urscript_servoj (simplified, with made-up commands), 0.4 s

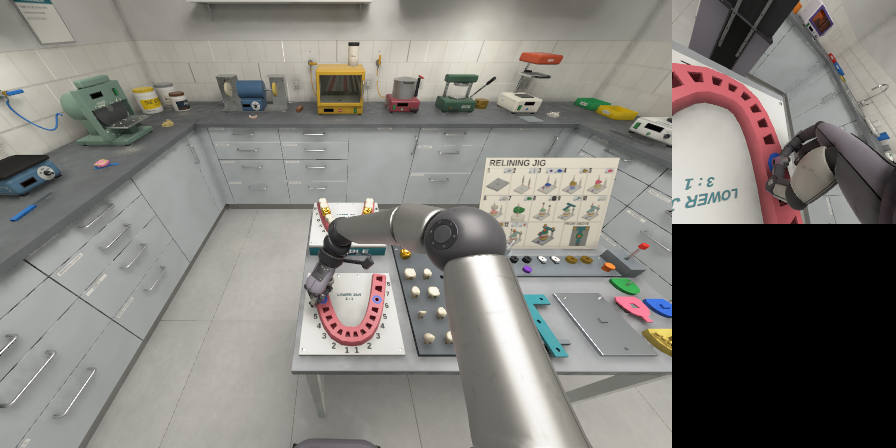R joints 115 3 34 77 0 -63 -120, 444 44 15, 1 0 -100, -76 65 -1, 4, tips 14 27 90, 15 48 91, 5 38 53, -9 36 47. Torso joints 764. Base. Camera 134 1 568, 74 1 -67, 2 -100 0
servoj([2.0107, 0.0496, 0.5852, 1.3445, -0.0056, -1.1038, -2.0992])
rq_move(243)
set_thumb([0.014, 0.027, 0.090])
set_index([0.015, 0.048, 0.091])
set_middle([0.005, 0.038, 0.053])
set_ring([-0.009, 0.036, 0.047])
set_torso([0.764])
set_base([0.000, 0.000, 0.0000])

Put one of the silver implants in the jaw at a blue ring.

servoj([2.2153, 0.2136, 0.5077, 1.8533, 0.3532, -0.2604, -1.6009])
rq_move(255)
set_thumb([0.016, 0.033, 0.087])
set_index([0.016, 0.041, 0.088])
set_base([0.000, 0.000, -0.0002])
